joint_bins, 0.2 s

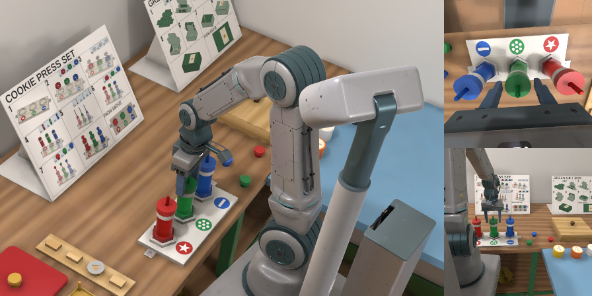R joints -10 7 -20 136 4 36 156, 382 -56 124, 1 -1 -100, -17 98 -1, 60. Torso joints 531. Base. Camera -344 1019 1367, 39 -65 -65, -78 -61 13

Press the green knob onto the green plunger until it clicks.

128 126 128 127 127 130 129 140 128 128 128 128
